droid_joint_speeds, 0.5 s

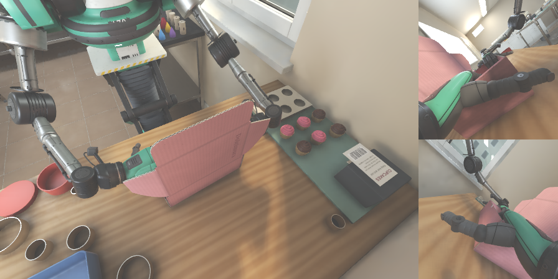R joints 34 26 -33 74 107 -73 -87, 478 -44 865, 1 56 -83, -8 82 56, 48, tips 112 17 71, 21 80 125, 4 80 125, -13 81 122, -40 123 85. L joints 43 22 -26 53 105 -84 -95, 533 105 867, 1 -57 -82, 4 82 -57, 44, tips 120 -1 48, 21 -58 108, 5 -62 114, -12 -68 115, -40 -123 85. Torso joints 294. Base. Camera 807 -61 1397, -52 28 -81, 48 88 0

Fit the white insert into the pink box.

[0.04, 0.17, 0.10, 0.38, 0.03, -0.05, 0.37, 0.50, 0.000, 0.000, 0.000, 0.000, 0.000, 0.000, 0.000, 0.000, 0.000, 0.000, 0.000, 0.000, 0.000, 0.000, 0.000, -0.03, 0.17, 0.10, 0.48, 0.04, -0.04, 0.41, 0.43, 0.000, 0.000, 0.000, 0.000, -0.010, 0.011, -0.001, -0.019, 0.012, -0.002, -0.017, 0.010, 0.000, 0.000, 0.000, 0.000, 0.000, 0.000, 0.000]
